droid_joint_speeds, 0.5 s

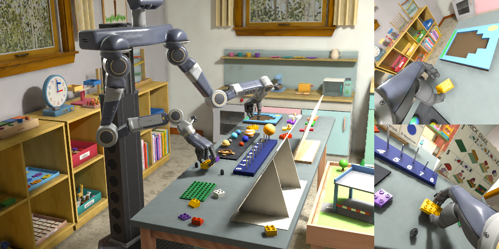R joints -53 -8 12 106 -22 -63 42, 394 -23 783, 8 7 -99, 99 6 9, 26, tips 15 25 124, 24 67 125, 6 67 125, -10 41 57, -22 42 51. L joints 42 43 21 55 -52 -95 93, 283 661 818, 2 5 -100, 91 -42 -1, 46, tips 15 -16 124, 24 -77 125, 6 -77 125, -10 -40 66, -21 -39 59. Torso joints 590. Base. Camera 1348 -1513 1444, -56 79 -27, 82 57 -3

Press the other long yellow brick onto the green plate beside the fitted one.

[0.02, -0.26, 0.86, 0.04, 1.11, 0.70, -1.13, 0.88, 0.000, 0.004, -0.002, 0.000, -0.002, -0.002, 0.002, -0.002, 0.000, 0.000, 0.004, -0.001, 0.000, 0.000, 0.000, 0.00, 0.00, 0.00, 0.00, 0.00, 0.00, 0.00, 0.52, 0.000, 0.000, 0.000, 0.000, 0.000, 0.000, 0.000, 0.000, 0.000, 0.000, 0.000, 0.000, 0.000, 0.000, 0.000, 0.000, 0.000, 0.000, 0.000]
